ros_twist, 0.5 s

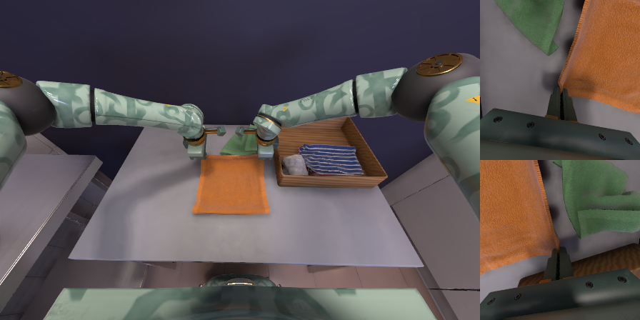R 552 -83 854, 20 -1 -98, 98 0 20, 3. L 554 144 853, 20 0 -98, -98 0 -20, 3. Base. Head 0 52. Camera 152 0 1339, 62 0 -79, 0 -100 0

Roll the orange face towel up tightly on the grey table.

right_twist: {linear: {x: -0.031, y: -0.002, z: 0.106}, angular: {x: 0.00, y: 0.06, z: 0.00}}
right_gripper: {position: 0.001}
left_twist: {linear: {x: -0.029, y: 0.000, z: 0.106}, angular: {x: 0.01, y: 0.05, z: -0.01}}
left_gripper: {position: 0.001}
cmd_vel: {linear: {x: 0.000, y: 0.000}, angular: {z: 0.000}}
head: {pan: 0.00, tilt: 0.00}
